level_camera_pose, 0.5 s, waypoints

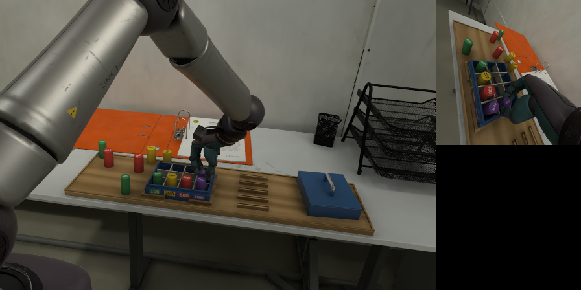R 2 472 795, 1 100 2, -63 -1 78, 17, tips 15 30 124, 23 62 125, 7 62 125, -10 42 56, -22 42 51. Base. Camera 538, 4 44 90, 100 -8 0
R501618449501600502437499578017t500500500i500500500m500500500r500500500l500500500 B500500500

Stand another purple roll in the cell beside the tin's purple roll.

R501618449501600502437499578029t500493500i500507500m500508500r500500501l501499501
